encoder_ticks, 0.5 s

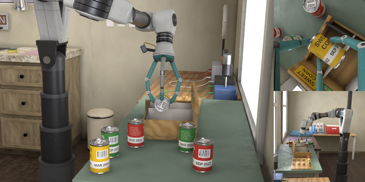R joints 78 44 -98 118 67 -102 -17, 499 -244 137, 2 -39 -92, -5 92 -39, 54, tips 0 -29 198, 30 18 199, -31 18 199. Torso joints 498. Base. Camera 615 -1497 441, -16 96 -21, 99 16 1
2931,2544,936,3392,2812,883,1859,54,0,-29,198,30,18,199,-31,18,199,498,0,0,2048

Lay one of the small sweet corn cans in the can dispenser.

2903,2546,930,3356,2789,931,1831,39,0,-22,197,6,11,193,-6,11,193,498,0,0,2048
